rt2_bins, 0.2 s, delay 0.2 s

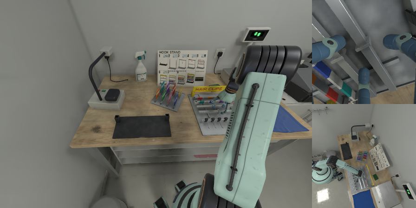R 268 -478 57, 0 0 -100, -2 100 0, 57, tips 0 -36 146, 32 18 146, -31 18 147. Base. Camera 43 168 626, 60 -37 -71, -52 -85 0

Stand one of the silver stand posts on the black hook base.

0 128 128 119 128 128 128 153 128 128 128 128 128 128 128 128 128 128 128 128
